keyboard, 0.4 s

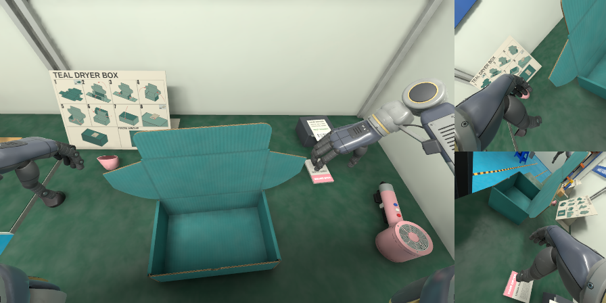R 303 460 332, -1 100 0, -100 -1 -7, 83, tips 15 -2 125, 21 96 126, 4 96 126, -13 96 122, -28 94 107. L -357 375 234, 0 100 -1, -26 -1 -96, 60, tips 15 -9 125, 21 -84 125, 4 -84 125, -13 -85 121, -28 -87 109. Base. Head 0 50. Camera 635, 0 77 64, 100 0 0

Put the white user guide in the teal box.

R> d31 f35 w68 q2 z10 little 0 1 0
